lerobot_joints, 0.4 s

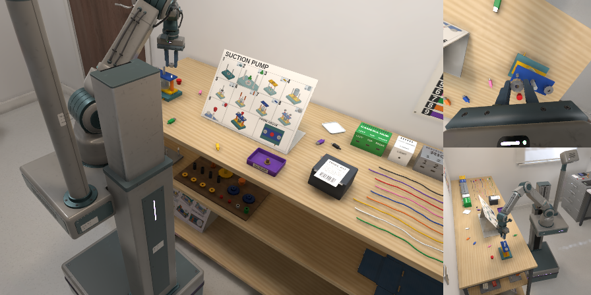R joints 97 38 46 91 -29 64 -170, 277 -498 168, 0 1 -100, 81 58 0, 27. Torso joints 503. Base. Camera -739 370 751, 49 -62 -62, -75 -66 7
{"j1.pos": 97.2, "j2.pos": 38.1, "j3.pos": 45.7, "j4.pos": 90.6, "j5.pos": -29.0, "j6.pos": 64.2, "j7.pos": -170.3, "grip.pos": 24, "t1.pos": 502.8, "forward.pos": 0.0, "left.pos": 0.0, "turn_left.pos": 0.0}

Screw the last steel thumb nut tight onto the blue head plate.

{"j1.pos": 98.5, "j2.pos": 40.0, "j3.pos": 47.9, "j4.pos": 91.4, "j5.pos": -31.9, "j6.pos": 63.5, "j7.pos": -168.2, "grip.pos": 0, "t1.pos": 502.4, "forward.pos": 0.0, "left.pos": 0.0, "turn_left.pos": 0.0}
